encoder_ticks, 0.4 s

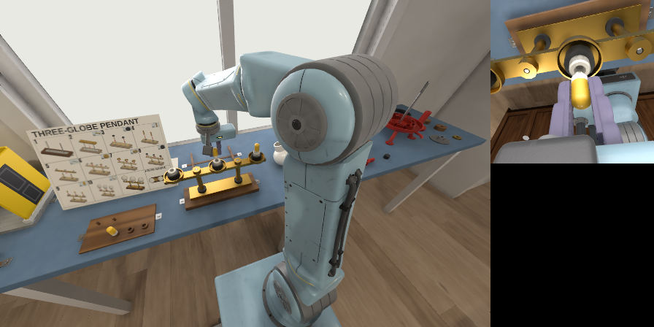R joints -7 8 13 102 -25 81 -4, 455 127 1077, 2 0 -100, 2 -100 0, 16. Torso joints 437. Base. Camera 19 158 1429, 69 -23 -69, -32 -95 0
1970,2139,2191,3213,1759,2973,1999,16,437,0,0,2048

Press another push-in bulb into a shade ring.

1968,2128,2191,3253,1775,2900,2032,0,437,0,0,2048
